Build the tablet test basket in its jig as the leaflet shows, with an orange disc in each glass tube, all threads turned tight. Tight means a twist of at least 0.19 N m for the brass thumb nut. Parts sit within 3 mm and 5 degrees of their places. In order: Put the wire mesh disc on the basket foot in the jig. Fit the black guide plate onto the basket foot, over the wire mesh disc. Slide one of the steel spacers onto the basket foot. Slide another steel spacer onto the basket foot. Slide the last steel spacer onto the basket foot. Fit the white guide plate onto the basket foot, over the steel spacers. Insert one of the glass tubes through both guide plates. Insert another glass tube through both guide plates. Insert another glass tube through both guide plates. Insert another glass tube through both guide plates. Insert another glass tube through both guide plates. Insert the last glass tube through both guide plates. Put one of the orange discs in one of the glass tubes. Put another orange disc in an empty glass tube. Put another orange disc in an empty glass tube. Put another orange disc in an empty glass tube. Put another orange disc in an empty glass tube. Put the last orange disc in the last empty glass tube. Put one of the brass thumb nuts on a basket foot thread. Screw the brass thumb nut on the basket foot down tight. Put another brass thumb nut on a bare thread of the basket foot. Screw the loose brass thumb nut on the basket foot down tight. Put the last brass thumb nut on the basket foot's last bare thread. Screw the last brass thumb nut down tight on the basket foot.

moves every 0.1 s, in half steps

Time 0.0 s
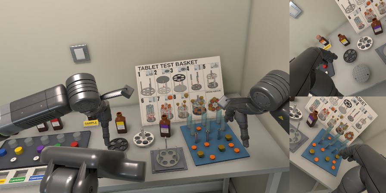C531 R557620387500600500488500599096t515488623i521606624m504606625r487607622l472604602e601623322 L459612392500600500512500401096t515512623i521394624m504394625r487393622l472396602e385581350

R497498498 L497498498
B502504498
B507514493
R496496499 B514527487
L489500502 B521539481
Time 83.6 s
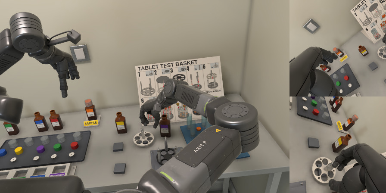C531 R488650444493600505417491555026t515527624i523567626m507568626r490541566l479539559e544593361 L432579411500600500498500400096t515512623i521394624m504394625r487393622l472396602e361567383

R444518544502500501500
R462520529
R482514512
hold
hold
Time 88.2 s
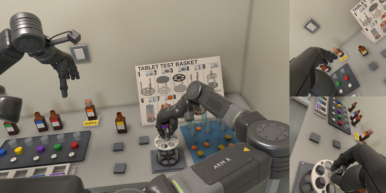C531 R505646420491600503405490531000t514539624i524556626m505553625r490543556l478542551e557594341 L433579411500600500498500400096t515512623i521394624m504394625r487393622l472396602e361567383

R501502498496512505500
R503508500496522509500
R501506498497518508500
R500500497
hold
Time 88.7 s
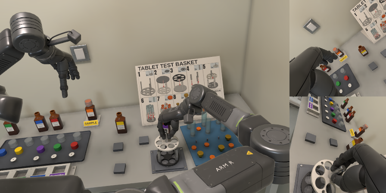C531 R505648420487599502410487541000t514539624i524556626m505553625r490543556l478542551e558595339 L433579411500600500498500400096t515512623i521394624m504394625r487393622l472396602e361567383

hold
hold
hold
R497502498i497487495m500496498
R497508498499500502500
R497512498
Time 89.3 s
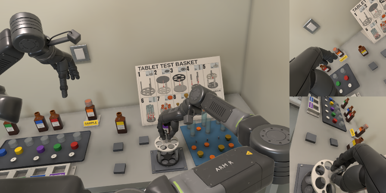C531 R505649420486599502410487541000t514539624i524556626m505553625r490543556l478542551e558596339 L433579411500600500498500400096t515512623i521394624m504394625r487393622l472396602e361567383

R498510499
R498510499
R498508499
R497504498
Ri497486494
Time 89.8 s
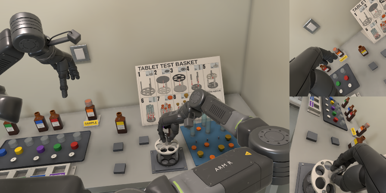C531 R505652420486599502410486541000t514539624i524556626m505553625r490543556l478542551e558597340 L433579411500600500498500400096t515512623i521394624m504394625r487393622l472396602e361567383

hold
hold
R498498499500502500500
R498500499500504500500
hold
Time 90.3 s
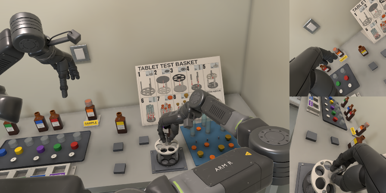C531 R505652420486599502410486542000t514539624i525555626m505553625r490543556l478542551e558597339 L433579411500600500498500400096t515512623i521394624m504394625r487393622l472396602e361567383

hold
hold
Rt501508497i497493497m500498499
Rt500501500i500499500m500499500
Rt500499500i500501500m500501500
Rt500499500i500501500m500502500
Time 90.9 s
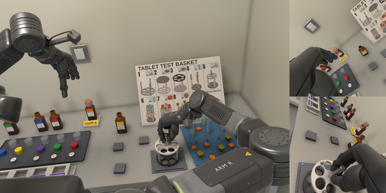C531 R505652420486599502410486542003t514537624i525556626m505553625r490543556l478542551e558597339 L433579411500600500498500400096t515512623i521394624m504394625r487393622l472396602e361567383

Rt500498500i500502500m500503500
Rt500498500i500502500m500503500
Rt500492500i499509499m500511500r500499504l500499503
Rt501492500i499511499m501514500
Ri499508499m501510500r500498507l501498506
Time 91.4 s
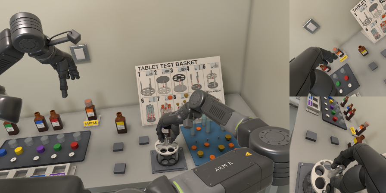C531 R505652420486599502410486542018t514531624i525565625m506564625r490542558l478541553e558597339 L433579411500600500498500400096t515512623i521394624m504394625r487393622l472396602e361567383

Ri499502500m501503500l501500504
Rr500500504l500500503
Rt500499500r500500502l500500502
R500486497r500500502
R500464497
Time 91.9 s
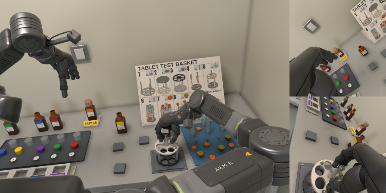C531 R505652420486599502410486542024t515528624i524567625m507567625r490541564l478540558e558597339 L433579411500600500498500400096t515512623i521394624m504394625r487393622l472396602e361567383

R498446499r500500502l501500501
R497442498
R497458498r500499501
R497478498l500499501e501488498
hold
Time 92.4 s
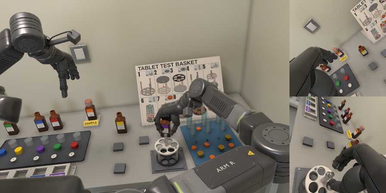C531 R505641420486599502410486542024t515527624i524567625m507567625r490540566l479539559e558594339 L433579411500600500498500400096t515512623i521394624m504394625r487393622l472396602e361567383

hold
hold
hold
Rt500496501i500505501m499496498
Rt500484503i498518503m499484486
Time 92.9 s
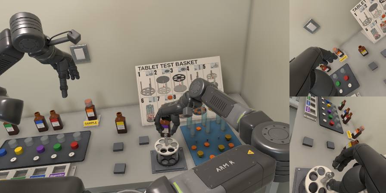C531 R505641420486599502410486542026t515526625i524569626m506564624r490540566l478539560e558593339 L433579411500600500498500400096t515512623i521394624m504394625r487393622l472396602e361567383

Rt500470501i497531501m499479470
Rt500466498i494531498m500482459
Rt500475496i494521495m501492465
Ri494510497m501498482
Rm500499494
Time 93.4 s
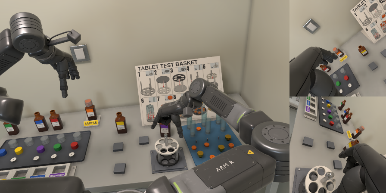C531 R505641420486599502410486542070t515489623i516604624m506543577r490540566l478539560e558593339 L433579411500600500498500400096t515512623i521394624m504394625r487393622l472396602e361567383

Rm500500497
hold
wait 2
R506490505501504498500t500508501i500491502
R519484514501508498500t500513501i500485502
R541486529501518496500t500515501i500483501
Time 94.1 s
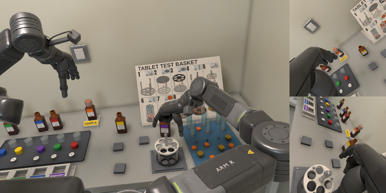C531 R507640421486599503412487545060t515495624i515597625m506543575r490540566l478539560e558593339 L433579411500600500498500400096t515512623i521394624m504394625r487393622l472396602e361567383

R560494543499526494500t500513500i500488500
R575498554497532493500t500513500i500489500
R583502560497534493500t500514500i500487500
R584504561499534492500t500513500i500488500e486492529
R584506561499534492500t500511500i500493500e482490532
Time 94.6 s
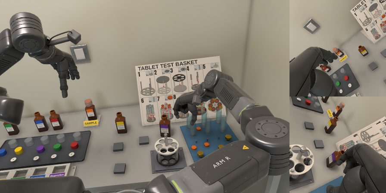C531 R526641435492600503426492567029t515516624i515577625m506543575r490540566l478539560e556592343 L433579411500600500498500400096t515512623i521394624m504394625r487393622l472396602e361567383

R583508560497536493500t500503500i500495500
R584516561496536492500t500501500
R580524560496534492500t500498500i500499500
R574530555496532492500t501505499i501495499m500501499r500501499l501500499
R555540540496524495500t500502500i500499500m500501500r500501500l501500500
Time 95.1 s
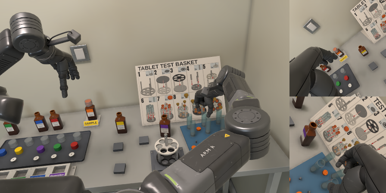C531 R547646451498600501449499586023t515520624i515572625m506543574r490540566l478539560e548593356 L433579411500600500498500400096t515512623i521394624m504394625r487393622l472396602e361567383

R536542526500516497500t500504500i500496500
R515528511t501509499i501491499m500500498r500500498l500501498
Rt500500501i500501500m500500501r500499500l500501500
Rt500498500m500500501l500500501
R498496496i499506501r500500501l500500501
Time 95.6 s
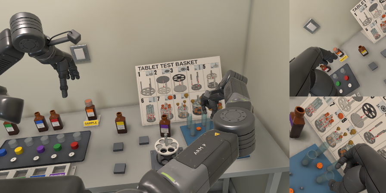C531 R553652454499600500455499589017t515524624i516569625m506544574r490540566l479539559e544597360 L433579411500600500498500400096t515512623i521394624m504394625r487393622l472396602e361567383

hold
hold
hold
R496510499
R494522498
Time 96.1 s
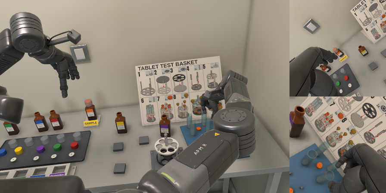C531 R553653454500600500455499589020t515523624i515572626m506544575r490540566l478539559e544597360 L433579411500600500498500400096t515512623i521394624m504394625r487393622l472396602e361567383

R494528498
R497526498
R498514499
hold
hold
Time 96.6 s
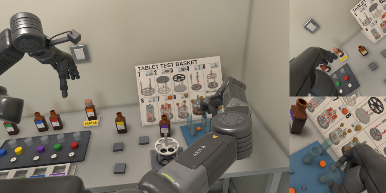C531 R552659455500600500455500589020t515523624i515572626m506544575r490540566l478539559e543600361 L433579411500600500498500400096t515512623i521394624m504394625r487393622l472396602e361567383

hold
R498496496t500505500i500494499
hold
Ri500494500
Rt500504500
Ri500497500
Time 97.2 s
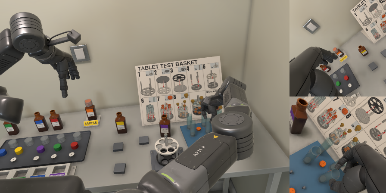C531 R552659455500600500455499589012t515528624i515566626m506544575r490540566l478539559e544600361 L433579411500600500498500400096t515512623i521394624m504394625r487393622l472396602e361567383

Rt500501500i500495500
Rt500502500i500495499m500500499
Rt500503499m500500497r500500497l501500498
Rt500507499i500495499
Rm500500497r500500497l501500497
R497488498i501495499m500500497r500501497
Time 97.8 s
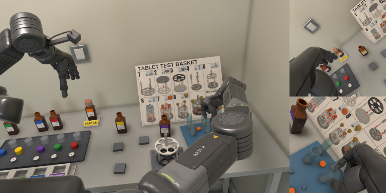C531 R552658455500600500455499589011t515528625i515564626m506544571r490540563l479540557e544600361 L433579411500600500498500400096t515512623i521394624m504394625r487393622l472396602e361567383

R497470498t501505499m500500497l500500498
R495448496e504470498
R490428493498496499500
R476416482498486499500
R457412471500474500500
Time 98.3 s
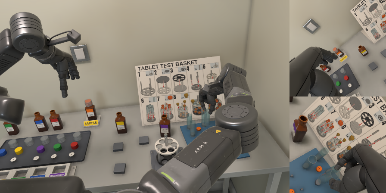C531 R549643453500600500449500586011t515528625i515564626m506544569r490541561l479540555e545593359 L433579411500600500498500400096t515512623i521394624m504394625r487393622l472396602e361567383

R442422461500466500500
R436440459500462500500
R434458458500460500500
R433472459500460500500e508488486
R433480457499460502500e505488489
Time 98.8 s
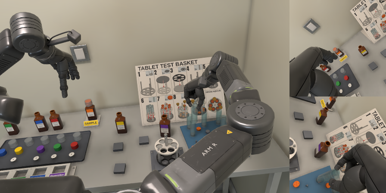C531 R533631443501600501423500564011t515528625i515564626m506544569r490541561l479540555e549588353 L433579411500600500498500400096t515512623i521394624m504394625r487393622l472396602e361567383

R433484457499460502500
R433494457500460500500
R432494458500460500500
R433504457499460502500
R434510458499460502500
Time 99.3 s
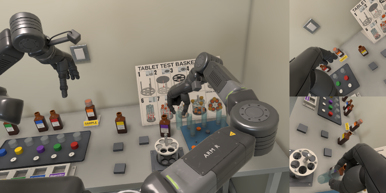C531 R517631432500600500406500533011t515528625i515564626m506544569r490541561l479540555e551588351 L433579411500600500498500400096t515512623i521394624m504394625r487393622l472396602e361567383

R439518461500464500500
R447526467500470500500e499506504
R465524477500480500500
R484512488500490500500
R494502495
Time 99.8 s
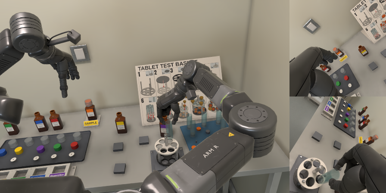C531 R508636426500600501401500514011t515528625i515564626m506544569r490541561l479540555e550589352 L433579411500600500498500400096t515512623i521394624m504394625r487393622l472396602e361567383

R497498498499500502500
hold
hold
R497508500
R494518501
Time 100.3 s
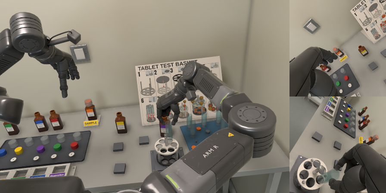C531 R507638427500600500401500514011t515528625i515564626m506544569r490541561l479540555e550590352 L433579411500600500498500400096t515512623i521394624m504394625r487393622l472396602e361567383

R496516499
hold
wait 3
R497498498
hold
R497500498
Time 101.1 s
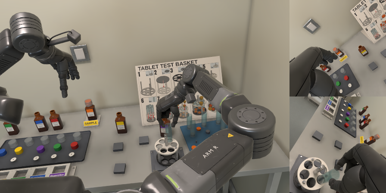C531 R507639427499600500401499514011t515528625i515564626m506544569r490541561l479540555e550591352 L433579411500600500498500400096t515512623i521394624m504394625r487393622l472396602e361567383

R497502498
R497504498
R498506499
R498504499
hold
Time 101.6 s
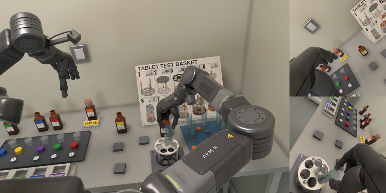C531 R507641427499600500401499514011t515528625i515564626m506544569r490541561l479540555e550591352 L433579411500600500498500400096t515512623i521394624m504394625r487393622l472396602e361567383

R497498498
hold
hold
hold
R500514497498500499500
R500532497
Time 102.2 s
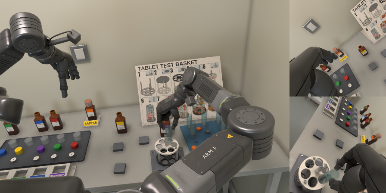C531 R507643427500600499401500514011t515528625i515564626m506544569r490541561l479540555e550592353 L433579411500600500498500400096t515512623i521394624m504394625r487393622l472396602e361567383

R498544499
R498546499501500498500
R500542497e500510500
R500534497
R500524497
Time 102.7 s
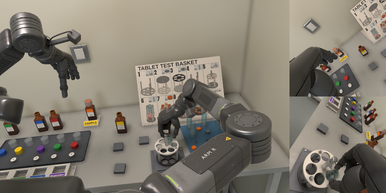C531 R507654427500600500401501514011t515528625i515564626m506544569r490541561l479540555e550595353 L433579411500600500498500400096t515512623i521394624m504394625r487393622l472396602e361567383

R497518498
R498508499
hold
hold
hold
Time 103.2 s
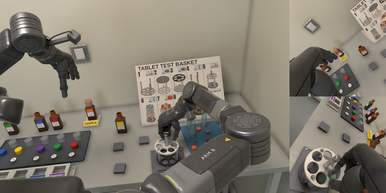C531 R507656427500600500401501514011t515528625i515564626m506544569r490541561l479540555e550597353 L433579411500600500498500400096t515512623i521394624m504394625r487393622l472396602e361567383

Rt500503499i500498499
Rt499500500i500499500
Rt500499500i500501500
Rt500498500i500502500
Rt501498500i500502500
Rt501497500i500503500
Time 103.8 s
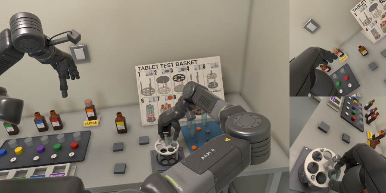C531 R507656427500600500401501514014t515526625i515566626m506544569r490541561l479540555e550597353 L433579411500600500498500400096t515512623i521394624m504394625r487393622l472396602e361567383

Rt500497500i500505500m500500502r500500502l500500502
Rt500498500i500504500
Rm500500502l500500503
Rm500500502r500500502
R497484498i500499500m500500502r500500502
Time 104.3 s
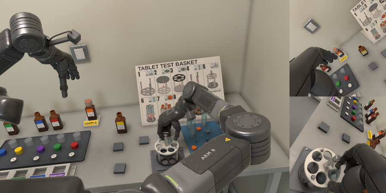C531 R507656427501600500401501514019t515523625i516571626m506544572r490541564l478540558e550597353 L433579411500600500498500400096t515512623i521394624m504394625r487393622l472396602e361567383

R497462498m500500502r500500502l500500501
R497454498t500501500m500500502r500500502
hold
hold
R498498499
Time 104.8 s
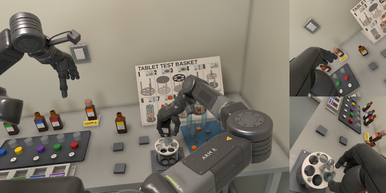C531 R507650427501600500401501514018t515524625i516570626m506544574r490541566l478540559e550595353 L433579411500600500498500400096t515512623i521394624m504394625r487393622l472396602e361567383

hold
R500494497t499498500i499502500
R504478501502502501500
R515462506503506500500t500498500
R542460518510516497500e510484483
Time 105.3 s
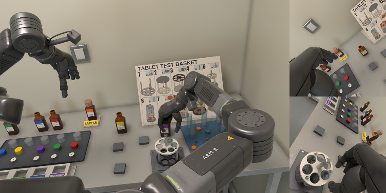C531 R509646428501600501401500517020t515522625i515571626m506544574r490541566l478540559e550594352 L433579411500600500498500400096t515512623i521394624m504394625r487393622l472396602e361567383

R566468528515526496500e515486476
R583480535518530496500e515494476
R588488539519532494500e514502478
R590494540519534491500e511502485
R590496540519534491500e508502489
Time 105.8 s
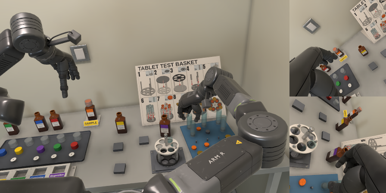C531 R532642438508598515410500544021t515522625i515571626m506544574r490541566l478540559e554592347 L433579411500600500498500400096t515512623i521394624m504394625r487393622l472396602e361567383

R588498541519534491500e505504494
R588504539518534488500e503504500
R587508540517534487500
R588512541517534487500
R588522541515534486500
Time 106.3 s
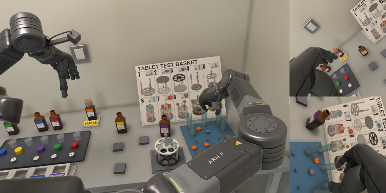C531 R556645450523594525427500569021t515522625i515571626m506544574r490541566l478540559e554593347 L433579411500600500498500400096t515512623i521394624m504394625r487393622l472396602e361567383

R582526540513532485500
R563532533512526487500
R544534522509518491500
R520524510505510494500
hold
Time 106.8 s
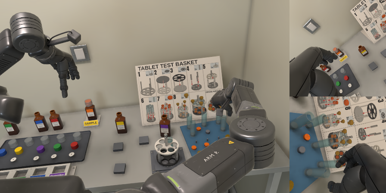C531 R570652456535590526440500580021t515522625i515571626m506544574r490541566l478540559e551598351 L433579411500600500498500400096t515512623i521394624m504394625r487393622l472396602e361567383

R497498498501500498500
hold
hold
R496510499
R494524498
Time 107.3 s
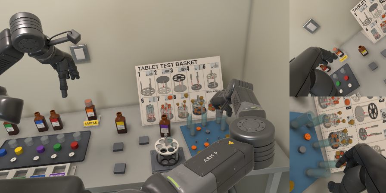C531 R569654456535590526440500580021t515522625i515571626m506544574r490541566l478540559e551598351 L433579411500600500498500400096t515512623i521394624m504394625r487393622l472396602e361567383

R494530498e496510505
R497524498e496508505
R497512498e498506503
Re499502502
R497498498
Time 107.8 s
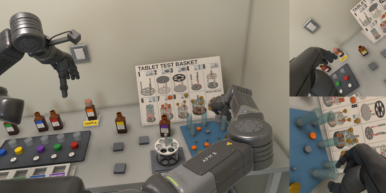C531 R569659456535590526440500580021t515522625i515571626m506544574r490541566l478540559e551600352 L433579411500600500498500400096t515512623i521394624m504394625r487393622l472396602e361567383

hold
hold
Rt500506500i500493500
hold
Rt500506500i501492500
Rt500505500i501492500
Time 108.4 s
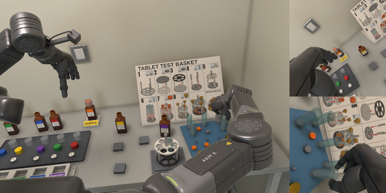C531 R569659456535590526440500580013t515527625i515566626m506544574r490541566l478540559e551600352 L433579411500600500498500400096t515512623i521394624m504394625r487393622l472396602e361567383

Rt500502499i501496499
Rt500505498i500494498m500500498r500500498l501500499
Rt500506498m500500497r500500497l501500498
Rt501509498i501493498
R497486498t501507499m500500497r500500497l500500498
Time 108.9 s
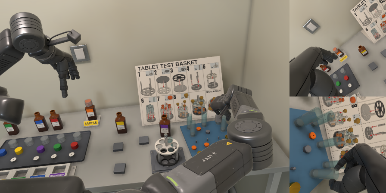C531 R569659456535590526440500580012t515527624i515563626m507544571r490541563l479540557e551600352 L433579411500600500498500400096t515512623i521394624m504394625r487393622l472396602e361567383

R497470498
R495450496m500500497r500501498l500501498
R490432493500502500500
R475418487500508500500
R454410479500514500500
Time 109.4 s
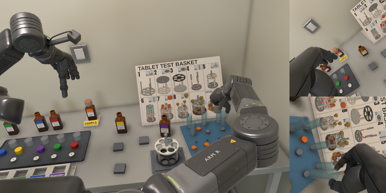C531 R567646455536590526442500582012t515527625i516563626m507544568r490541561l479541555e553594349 L433579411500600500498500400096t515512623i521394624m504394625r487393622l472396602e361567383

R434412472500520500500e515446462
R420426464500526500500e512446467
R408438461499530502500
R402450459499530502500
R399458459500532500500
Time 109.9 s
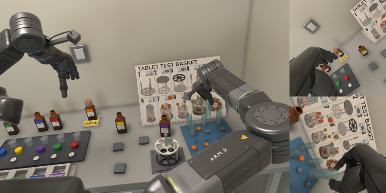C531 R547629447540590517461500592012t515527625i516563626m507544568r490542561l479541555e555582341 L432579411500600500498500400096t515512623i521394624m504394625r487393622l472396602e361567383

R398468456500534500500
R396472457500534500500
R394478456499534502500e473464530
R394486456499534502500e465460539
R394492456499534502500
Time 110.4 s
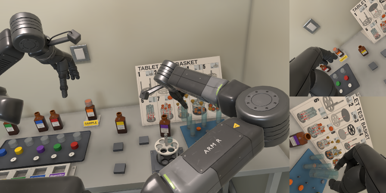C531 R521623435544590505489500599012t515527625i516563626m507544568r490542561l479541555e551574346 L433579411500600500498500400096t515512623i521394624m504394625r487393622l472396602e361567383

R396500457500534500500
R405510461500532500500
R425522468500526500500
R452534478499516502500e465492534
R477544488e482506522
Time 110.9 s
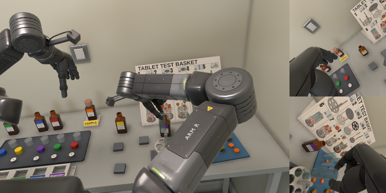C531 R500627427544590495513499599012t515527625i516563626m507544568r490542561l479541555e539569358 L432579411500600500498500400096t515512623i521394624m504394625r487393622l472396602e362567383

R492554494499502502500
R497548498
R498524499
hold
hold
